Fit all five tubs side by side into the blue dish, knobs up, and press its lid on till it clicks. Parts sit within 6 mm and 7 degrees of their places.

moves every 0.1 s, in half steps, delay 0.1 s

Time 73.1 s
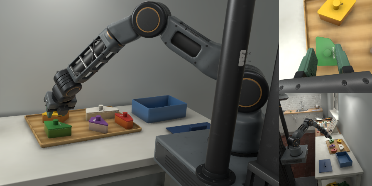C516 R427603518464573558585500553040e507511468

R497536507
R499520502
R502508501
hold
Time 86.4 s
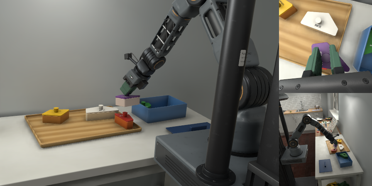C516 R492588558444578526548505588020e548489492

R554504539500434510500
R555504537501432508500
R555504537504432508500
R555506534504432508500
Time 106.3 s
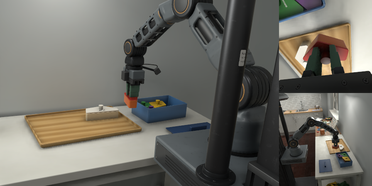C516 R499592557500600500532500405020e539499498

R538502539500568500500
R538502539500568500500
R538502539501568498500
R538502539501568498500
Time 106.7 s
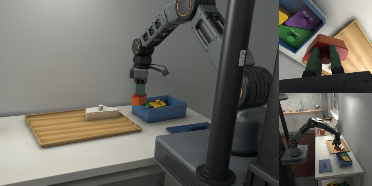C516 R507592566500600500482500402020e543501502

R537502537500568500500
R538502539500570500500
R538500539500570500500
R537502537500568500500
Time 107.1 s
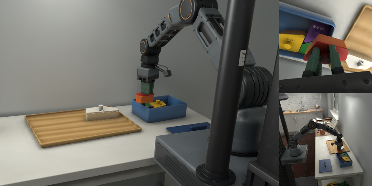C516 R514593573500600500442500418020e545503505

R538502539500568500500
R538502539501568498500
R537502537501568498500
R537500537500568500500
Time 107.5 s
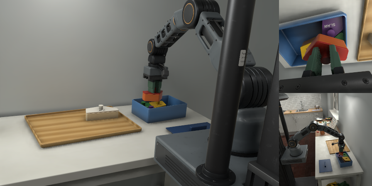C516 R523593581500600500408500461020e549508511

R537502537500568500500
R538502539500568500500
R538502539502570501500
R538500539502568501500
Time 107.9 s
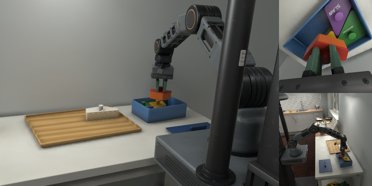C516 R530594589500600500400500510020e553513515

R538500539501568498500
R537502537501566498500
R530502532500558500500
R524500525500546500500
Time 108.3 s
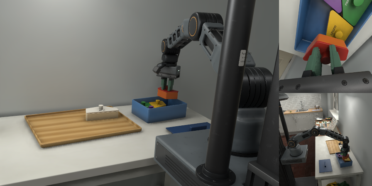C516 R538594597500600500416500555020e556519519

R517500517500530500500
R510500510500520500500
R506500508500514500500
R506500505500512500500
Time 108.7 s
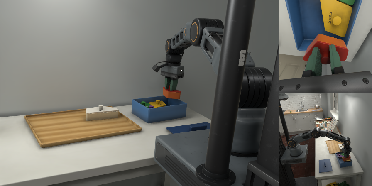C516 R541594600500600500430500571020e557522521

R505500504500508500500
hold
hold
hold
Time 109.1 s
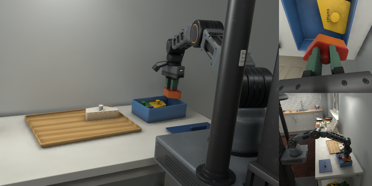C516 R542595601500600500434500575020e557523521

R503516503
R505534504500502500500
R504546501
R502546501
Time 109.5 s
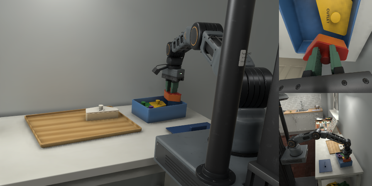C516 R543599602500600500434500575020e558525522

R501544506
R498546512
R498542512
R497536507
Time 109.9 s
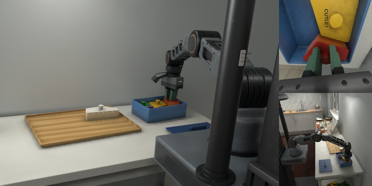C516 R543610603500600500434500575020e557534524

R499522504
hold
hold
hold
hold
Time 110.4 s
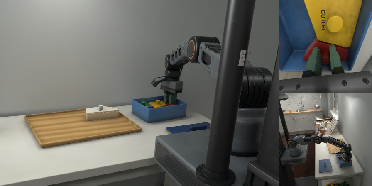C516 R543613604500600500434500575020e557537525

R498500499500500500510
R498500499500500500508
hold
hold
hold
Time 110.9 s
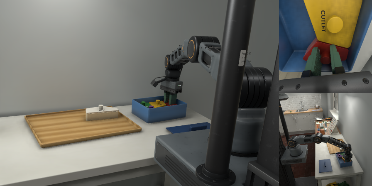C516 R542613604500600500434500575026e557537525

hold
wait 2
R500476500
R498452499500498500512
R484430492500490500500
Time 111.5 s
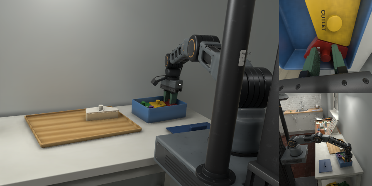C516 R542610604500600500434500575028e557536525

R464432481500482500500
R437454467500468500500
R420484456500458500500
R408500448500452500500
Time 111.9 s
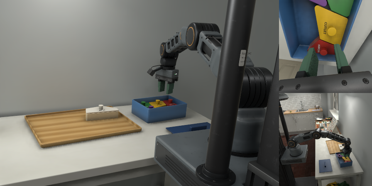C516 R531599598500600500420500559040e552523520

R406502447500450500500
R405500446500450500500
R404500447500450500500
R401502445500448500500
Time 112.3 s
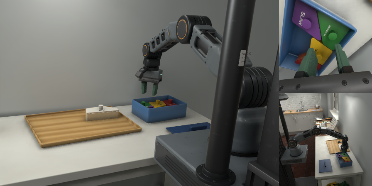C516 R514599588500600500405500532040e545519516

R401502445499446502500
R399502444499446502500
R399502444500446500500
R395502443500446500500
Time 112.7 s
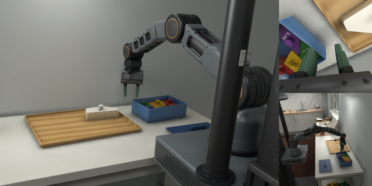C516 R490599575500600500401500488040e532519509

R399502444500446500500
R410502450499452502500
R426502458499460502500
R452502474500474500500
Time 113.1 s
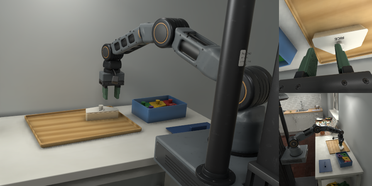C516 R472600566500600500409500458040e525522505

R471500484500486500500
R484500492500492500500
R486500491500494500500
R491500495500496500500
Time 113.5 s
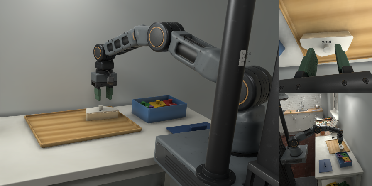C516 R466600562500600500415500447040e521526503

hold
hold
hold
R498512512
R494526523
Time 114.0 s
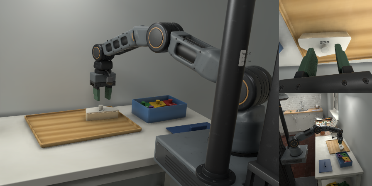C516 R465600562500600500415500447040e520526503

R493542528
R493548525500502500495
R496546515
R498538506
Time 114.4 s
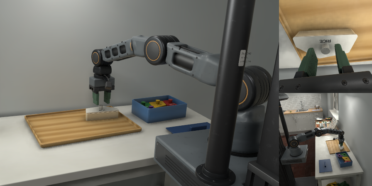C516 R464607567500600500415500447040e519539506

R499520502
hold
hold
R500500500500500500494
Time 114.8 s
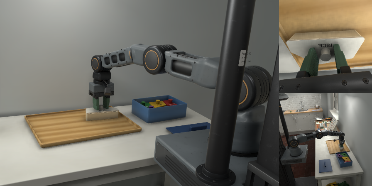C516 R463612568500600500415500448035e519545506

hold
R500500500500500500494
hold
R500500500500500500494
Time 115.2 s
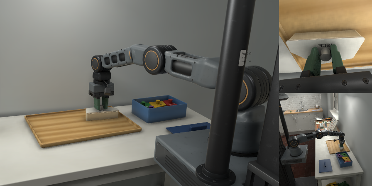C516 R463612568500600500415500448023e519545506

hold
R500500500500500500494
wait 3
R500480500
R500456500
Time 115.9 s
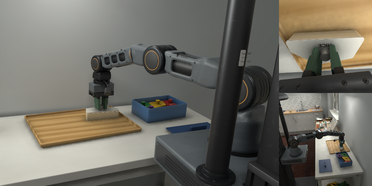C516 R463612568500600500415500448020e519544506

R502428501
R509416502
R532424508500498500500
R560440515500496500500
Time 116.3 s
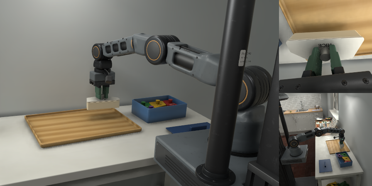C516 R466596568500600500415500447020e521532506

R584468520500496500500
R593490522500496500500
R598502523500496500500
R599502524498494499500
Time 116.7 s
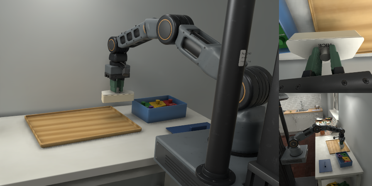C516 R485593573500600500417500444020e531517507

R601502525498494499500
R605502526500494500500
R608502526500496500500
R608502526500496500500
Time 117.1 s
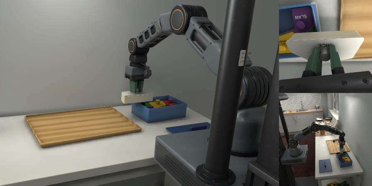C516 R506594578500600500419500441020e541510509

R605504526500494500500
R598502523500494500500
R579502518
R554500513501498498500
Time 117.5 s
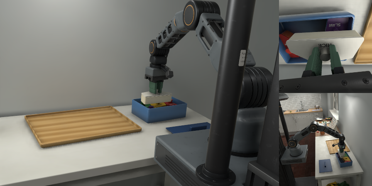C516 R526595582499600500421499438020e551507511

R532500508
R520500504
R512500502
hold
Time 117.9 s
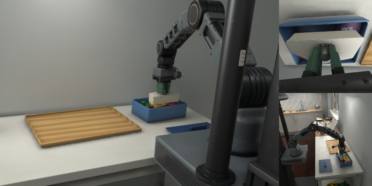C516 R531595583500600500422500438020e553506511

hold
hold
R519498508
R538500513500498500500
R540512512
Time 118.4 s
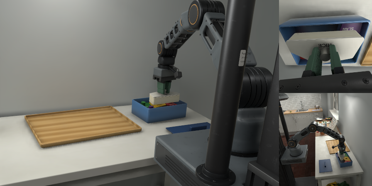C516 R532595584500600501422501438020e553507511

R528526507
R514530501
R511528499
R504526498
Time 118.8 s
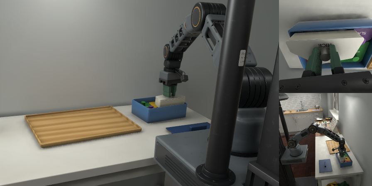C516 R539600586500600500422500437020e556509514

R501530498
R500534500
R500536500
R500536500
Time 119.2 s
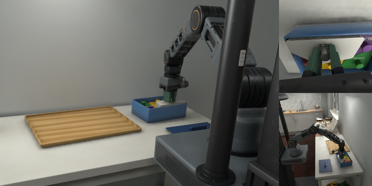C516 R540607585500600500422500437020e556513516

R500532500
R500522500
hold
hold
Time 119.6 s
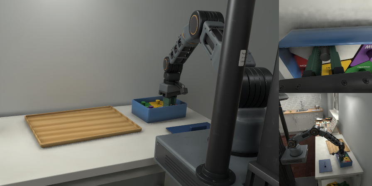C516 R539612586500600500422500437020e555515517

R498502499500500500510
R498502499500500500507
hold
hold
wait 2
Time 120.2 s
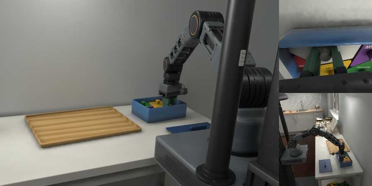C516 R539613585500600500422500437027e555515517

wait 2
R502478501
R501456498498498499500
R506434489495492496500
R512430476489482491513
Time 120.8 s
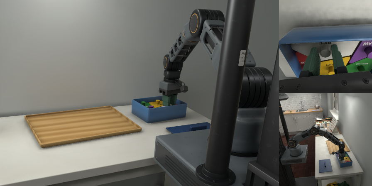C516 R540607585501600500423500436027e556511515

R521450458483466483500
R531478443479454475500
R536496434478448470500
R537502435478446467500
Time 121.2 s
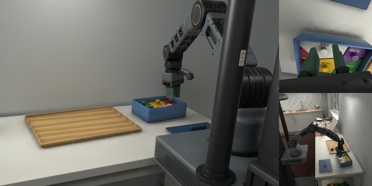C516 R544598576515598490442501419039e555505510

R537502435481446464500
R536502439486446463500
R536502439492446462500
R536502439493446461500
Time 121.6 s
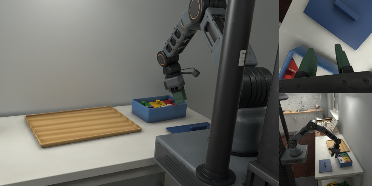C516 R552599562544589490477500403040e551500505

R534502442498446462500
R533500444500446462500
R533500444505448463500
R529498452508452465500
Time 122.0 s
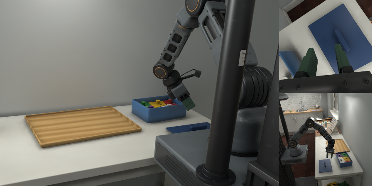C516 R559599550567574511516500401040e547494498

R524500461509460474500
R514500473508472481500
R510500482506482487500
R506498489503488493500
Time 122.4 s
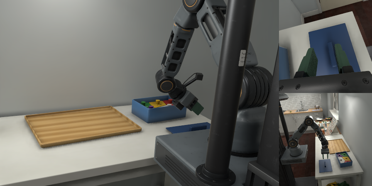C516 R563599543573560533541500409040e545493495

R504498495501494496500
R501500498
hold
hold
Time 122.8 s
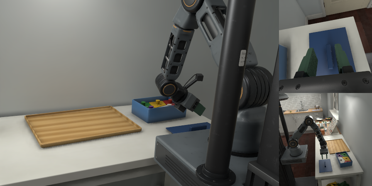C516 R564599542573557537545500411040e544493494

R509514502
R515530504
R522546508500502500500
R524552509
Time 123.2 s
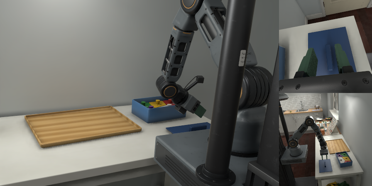C516 R566603542573557536544500410040e544497498

R519556508
R511554506500500500495
R506546502
R503536500
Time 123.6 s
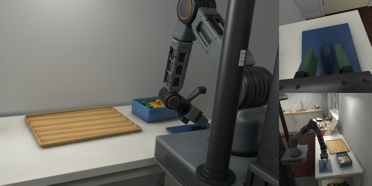C516 R569613544574557536544500410040e543503504

R500520500
hold
hold
R500500500500500500465
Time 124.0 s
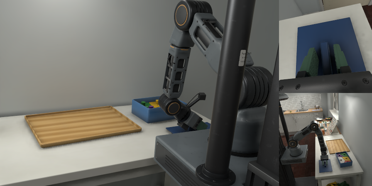C516 R569618544574557536544500410035e542508507

hold
hold
hold
hold
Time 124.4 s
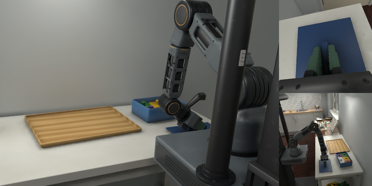C516 R569618544574557536544500410016e541508507

hold
R500478500
R500454500
R500428500
R499412502
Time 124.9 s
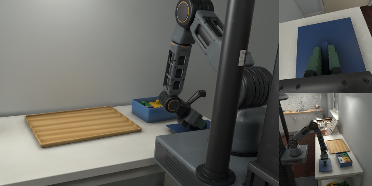C516 R569613544574557536544500410015e543504505

R487410516500500500500
R474426535500498500500
R455458559
R441486576500496500500
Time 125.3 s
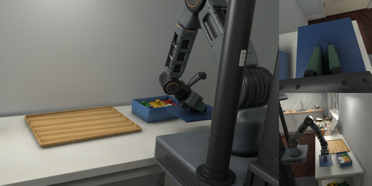C516 R567596547573557536544500410015e547492495

R435502583500494500500
R432504587
R431506588502494501500
R428506591502494501500
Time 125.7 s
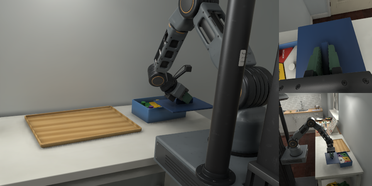C516 R552595566573558538547499412015e541502502

R426506594500494500500
R430506590500494500500
R441504576503494500500
R456502557503494500500
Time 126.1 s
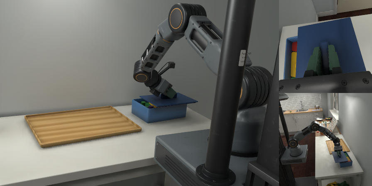C516 R538596585571558540550499413015e535515509

R471502538
R482502522
R492500509
hold
